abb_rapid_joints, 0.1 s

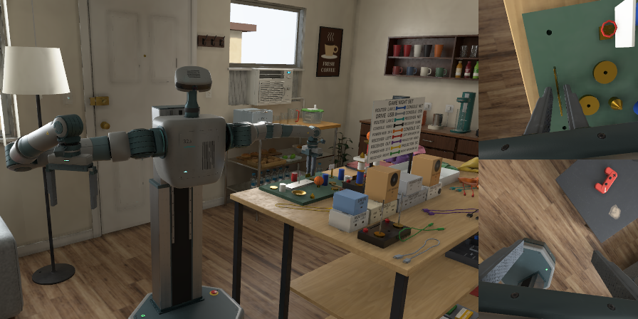R joints 112 104 -83 130 105 -114 68, 282 -542 235, 0 -1 -100, -63 -78 0, 128. L joints 98 133 -97 56 -94 86 -159, -148 911 41, 0 0 -100, 99 13 0, 21. Torso joints 653. Base. Camera 1621 -759 712, -82 53 -24, 54 84 3
T_ROB_R: MoveAbsJ [111.8,103.8,-83.2,130.3,104.6,-114.5,68.3], vmax, fine, tool0;
T_ROB_R: g_MoveTo 128.0;
T_ROB_L: MoveAbsJ [98.5,132.8,-97.0,55.8,-94.4,86.0,-159.0], vmax, fine, tool0;
T_ROB_L: g_MoveTo 21.4;
Set_torso [653.5];
Set_base [0.0,0.0,0.0];

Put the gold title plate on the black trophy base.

T_ROB_L: MoveAbsJ [98.9,132.8,-97.5,55.7,-94.5,85.7,-159.0], vmax, fine, tool0;
